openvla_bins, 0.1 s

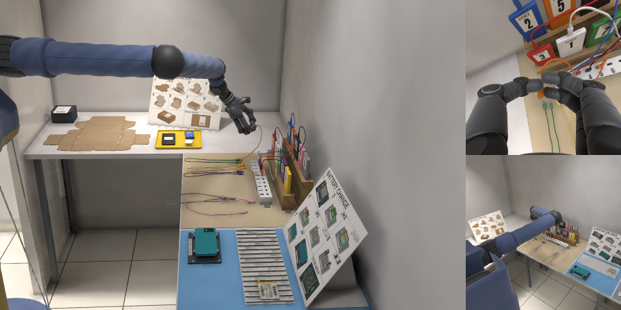R 93 -124 2226, 59 65 47, -22 70 -68, 0, tips 0 -12 158, 15 6 158, -15 11 160. Base. Camera 1012, 3 -91 -42

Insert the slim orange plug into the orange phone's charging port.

140 124 118 118 125 100 0 128 128 128 128 128 128 128 128 128 128 128 128
